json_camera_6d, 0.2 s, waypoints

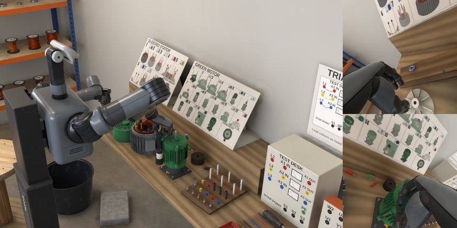R -35 110 2105, -1 88 47, 99 -5 11, 0, tips 17 32 107, 25 53 109, 6 44 70, -13 41 62. L -387 -45 2524, 0 88 48, -22 46 -86, 36, tips 17 -20 123, 26 -73 125, 6 -73 125, -13 -40 67. Base. Camera 1292, 0 -88 -48
{"right": {"position": [-0.035, 0.110, 2.105], "rotation": [-0.123, -0.464, 0.877, 0.992, -0.051, 0.113], "gripper": 0.000, "thumb": [0.017, 0.032, 0.107], "index": [0.025, 0.053, 0.109], "middle": [0.006, 0.044, 0.070], "ring": [-0.013, 0.041, 0.062]}, "left": {"position": [-0.387, -0.045, 2.524], "rotation": [0.977, 0.105, -0.188, -0.215, 0.463, -0.860], "gripper": 0.036, "thumb": [0.017, -0.020, 0.123], "index": [0.026, -0.073, 0.125], "middle": [0.006, -0.073, 0.125], "ring": [-0.013, -0.040, 0.067]}, "base": [0.000, 0.000, 0.000]}

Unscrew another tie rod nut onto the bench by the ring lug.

{"right": {"position": [-0.033, 0.110, 2.107], "rotation": [-0.536, -0.397, 0.745, 0.844, -0.251, 0.473], "gripper": 0.000, "thumb": [0.018, 0.039, 0.104], "index": [0.024, 0.048, 0.105], "middle": [0.006, 0.044, 0.068], "ring": [-0.013, 0.040, 0.059]}, "left": {"position": [-0.386, -0.046, 2.524], "rotation": [0.977, 0.107, -0.187, -0.215, 0.463, -0.860], "gripper": 0.036, "thumb": [0.017, -0.020, 0.124], "index": [0.026, -0.072, 0.125], "middle": [0.006, -0.073, 0.125], "ring": [-0.013, -0.040, 0.066]}, "base": [0.000, 0.000, 0.000]}
